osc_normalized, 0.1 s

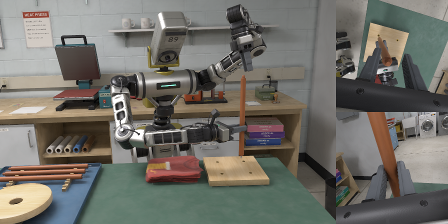R 439 206 176, -9 100 0, 100 9 0, 19. L 440 227 414, 18 18 -97, 96 -25 13, 36. Base. Camera 1479 -404 553, -93 27 -25, 29 96 -3

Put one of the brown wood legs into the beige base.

[-0.004, 0.019, -0.016, 0.000, 0.000, 0.000, 0.99, 0.000, 0.000, 0.000, 0.000, 0.000, 0.000, 0.34, 0.000, 0.000, 0.000]
